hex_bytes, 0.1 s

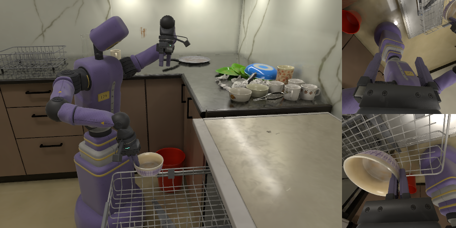R -135 546 761, 22 98 -1, -97 22 8, 3. L -31 264 1137, -8 97 -21, -38 -22 -90, 68. Camera 1301, 0 41 91, 100 1 0

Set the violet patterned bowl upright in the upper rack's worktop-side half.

82684B9207FE815850FFF800800800800800800000
